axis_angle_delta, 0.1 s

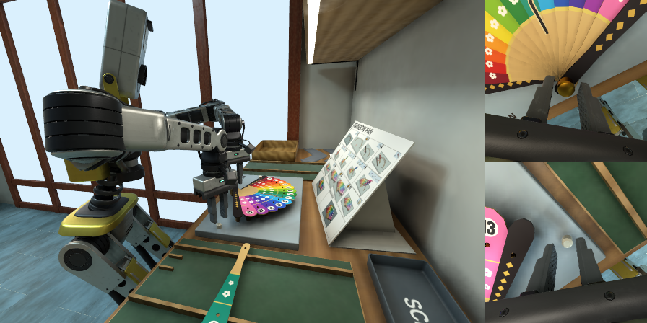R 350 -227 881, 0 0 -100, -76 -65 0, 25. L 402 -22 898, 0 0 -100, -90 -44 0, 30. Base. Camera 389 -778 1186, 6 96 -27, 100 -7 -4

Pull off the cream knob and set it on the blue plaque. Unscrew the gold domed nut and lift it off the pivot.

right position: 0.0 0.0 0.0
left position: 0.0 0.0 0.0; rotation: 0.00 0.00 1.00 12.0; gripper: 1.5
base: 0.0 0.0 0.0
